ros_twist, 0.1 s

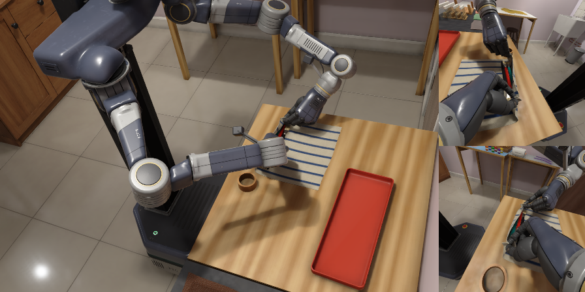R 428 -106 48, -43 1 -90, 11 99 -3, 0, tips 15 39 123, 17 55 124, 7 44 67, -10 42 60, -21 40 54. L 455 75 41, -69 2 -72, -3 100 6, 0, tips 15 -39 124, 16 -54 124, 7 -45 63, -10 -43 56, -22 -42 51. Base. Camera 781 -857 1027, -37 57 -73, 91 38 -16

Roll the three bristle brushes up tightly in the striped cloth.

right_twist: {linear: {x: 0.031, y: -0.003, z: -0.007}, angular: {x: -0.01, y: 0.56, z: 0.01}}
right_gripper: {position: 0.000}
right_thumb: {thumb_x: 0.000, thumb_y: 0.000, thumb_z: 0.000}
right_index: {index_x: 0.000, index_y: 0.000, index_z: 0.000}
right_middle: {middle_x: 0.000, middle_y: 0.000, middle_z: 0.000}
right_ring: {ring_x: 0.000, ring_y: 0.000, ring_z: 0.000}
right_little: {little_x: 0.000, little_y: 0.000, little_z: 0.000}
left_twist: {linear: {x: 0.037, y: -0.005, z: -0.027}, angular: {x: 0.02, y: 0.14, z: 0.00}}
left_gripper: {position: 0.000}
left_thumb: {thumb_x: 0.000, thumb_y: 0.000, thumb_z: 0.000}
left_index: {index_x: 0.000, index_y: 0.000, index_z: 0.000}
left_middle: {middle_x: 0.000, middle_y: 0.000, middle_z: 0.000}
left_ring: {ring_x: 0.000, ring_y: 0.000, ring_z: 0.000}
left_little: {little_x: 0.000, little_y: 0.000, little_z: 0.000}
cmd_vel: {linear: {x: 0.000, y: 0.000}, angular: {z: 0.00}}
